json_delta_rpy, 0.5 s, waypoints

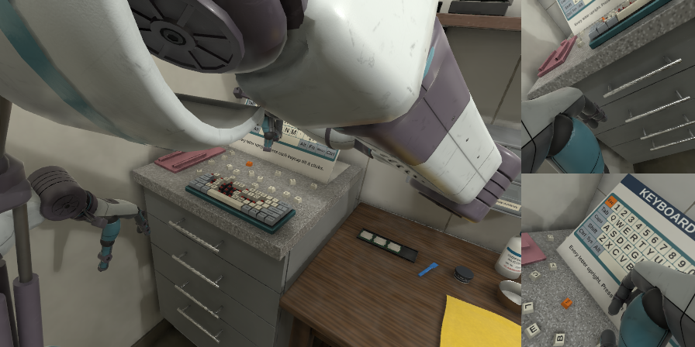R 673 -51 966, -1 1 -100, 99 12 -1, 13, tips 24 34 134, 26 80 135, 8 54 93. L 292 200 782, 2 2 -100, -100 1 -2, 119, tips 22 14 152, 30 -130 154, 6 -130 154. Base. Camera -162 -305 1332, 84 28 -47, 35 -93 7

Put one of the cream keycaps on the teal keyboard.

{"right": {"position": {"x": 7.4, "y": -15.9, "z": -25.4}, "rotation": {"roll": -0.3, "pitch": -0.3, "yaw": -5.5}, "grip": 0.06, "thumb": {"thumb_x": 0.1, "thumb_y": 5.3, "thumb_z": -1.7}, "index": {"index_x": 0.3, "index_y": -4.7, "index_z": -1.4}, "middle": {"middle_x": 0.2, "middle_y": -0.1, "middle_z": -2.6}}, "left": {"thumb": {"thumb_x": -0.1, "thumb_y": -0.3, "thumb_z": 0.1}, "middle": {"middle_x": -0.1, "middle_y": 0.0, "middle_z": 0.0}}}
